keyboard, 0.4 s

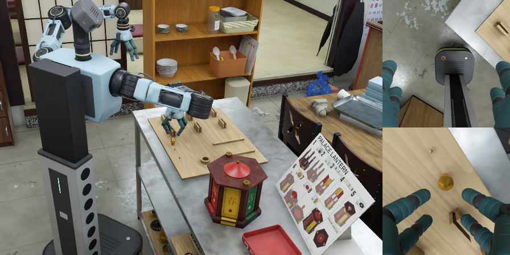R -34 1045 1703, 0 100 0, -96 0 27, 35, tips 18 -26 131, 19 26 131, -19 26 131, -19 -26 131. L -304 771 1970, 0 100 0, 87 0 -49, 112, tips 19 66 131, 19 -66 131, -19 -66 131, -19 66 131. Base. Camera 1126, 2 52 86, 100 -5 0

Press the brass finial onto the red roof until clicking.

R> f25 s1
